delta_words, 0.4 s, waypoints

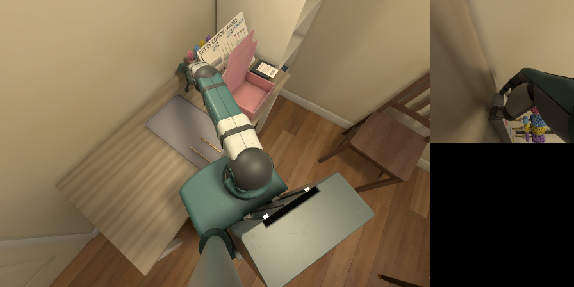R -176 840 883, 19 77 60, -77 -26 58, 20, tips 14 23 124, 15 71 125, 6 44 74. Base. Head -30 66. Camera 864, 0 91 41, 100 0 0

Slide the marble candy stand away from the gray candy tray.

R left 7 up 3 near 10 tipaway 0 close 1t500500500i499500500m500500501
